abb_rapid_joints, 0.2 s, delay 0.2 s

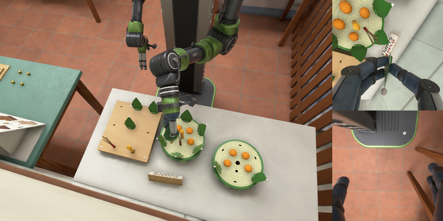R joints -6 -49 110 0 -102 1, 33 -226 742, -1 0 -100, 100 10 -1, 126, tips 0 -75 146, 12 74 147, -12 74 147. L joints -29 3 118 -47 -74 -129, 557 87 1040, 43 8 -90, 80 43 42, 0, tips 0 10 144, 12 -6 146, -12 -8 146. Torso joints 697. Base. Camera 774 187 1713, -39 -19 -90, -25 96 -9
T_ROB_R: MoveAbsJ [-6.3,-48.6,109.8,0.4,-101.7,0.6], vmax, fine, tool0;
T_ROB_R: g_MoveTo 126.1;
T_ROB_R: Set_thumb [0.0,-74.9,145.6];
T_ROB_R: Set_index [11.5,73.7,146.7];
T_ROB_R: Set_middle [-11.5,73.7,146.7];
T_ROB_L: MoveAbsJ [-29.1,3.1,118.0,-47.0,-74.1,-128.6], vmax, fine, tool0;
T_ROB_L: g_MoveTo 0.0;
T_ROB_L: Set_thumb [0.0,9.5,143.8];
T_ROB_L: Set_index [11.5,-6.5,146.2];
T_ROB_L: Set_middle [-11.5,-7.7,146.0];
Set_torso [696.6];
Set_base [0.0,0.0,0.0];

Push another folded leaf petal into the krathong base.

T_ROB_R: MoveAbsJ [-6.2,-48.6,109.8,0.4,-101.8,0.5], vmax, fine, tool0;
T_ROB_R: Set_index [11.5,73.6,146.8];
T_ROB_R: Set_middle [-11.5,73.6,146.8];
T_ROB_L: MoveAbsJ [-16.9,2.1,116.7,-50.0,-81.2,-124.5], vmax, fine, tool0;
T_ROB_L: Set_thumb [0.0,-14.4,129.9];
T_ROB_L: Set_index [11.5,14.5,135.3];
T_ROB_L: Set_middle [-11.5,13.2,135.0];
Set_base [-0.1,0.0,0.0];
